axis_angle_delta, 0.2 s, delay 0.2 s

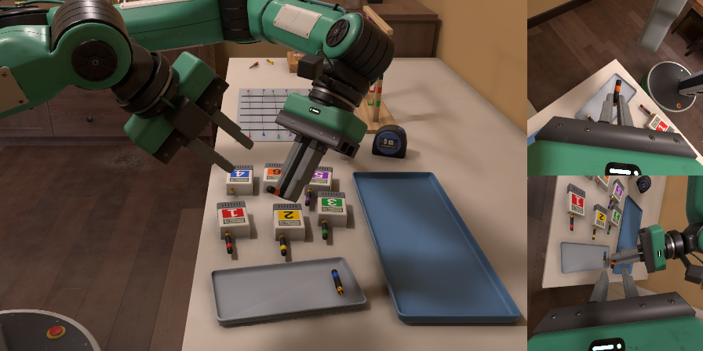R 613 345 236, 8 70 -71, 8 70 71, 26. L 626 421 164, 6 -59 -81, -99 -12 1, 9. Camera 1109 35 506, -72 52 -46, 58 81 0

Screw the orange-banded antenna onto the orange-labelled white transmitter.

right position: 0.0 0.0 0.0
left position: -0.8 -2.4 3.3; rotation: -0.61 -0.02 -0.79 16.4; gripper: 0.0
